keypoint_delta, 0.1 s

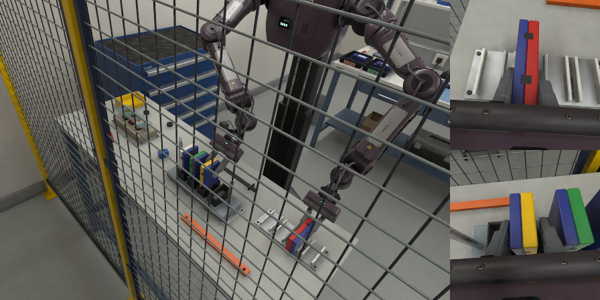R 10 684 743, -53 64 -55, -72 0 70, 40. L 324 764 577, -53 64 -55, -72 0 69, 28. Base. Camera 1651, 6 62 78, 100 -9 0

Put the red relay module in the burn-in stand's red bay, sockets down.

R500500500 L500494500508500491491500508 B500500500
